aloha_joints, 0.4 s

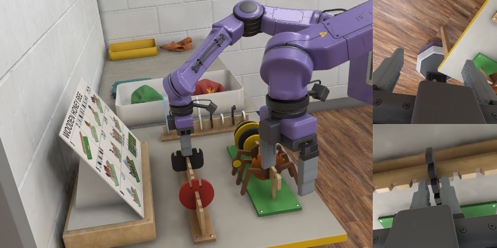R joints 109 46 49 79 -48 -79 64, 577 -343 113, 0 0 -100, -32 -95 0, 21. L joints 136 6 26 72 1 -84 48, 590 140 288, 0 0 -100, 0 -100 0, 94. Torso joints 715. Base. Camera 982 625 688, -36 -83 -42, -90 43 -10
[2.382, 0.099, 0.455, 1.251, 0.022, -1.462, 0.842, 1.00, 1.907, 0.810, 0.850, 1.373, -0.834, -1.385, 1.123, 0.23, 0.715, 0.000, 0.000, 0.000]

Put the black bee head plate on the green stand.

[2.382, 0.099, 0.455, 1.252, 0.022, -1.461, 0.842, 1.00, 1.919, 0.818, 0.862, 1.379, -0.828, -1.412, 1.134, 0.00, 0.715, 0.000, 0.000, 0.000]
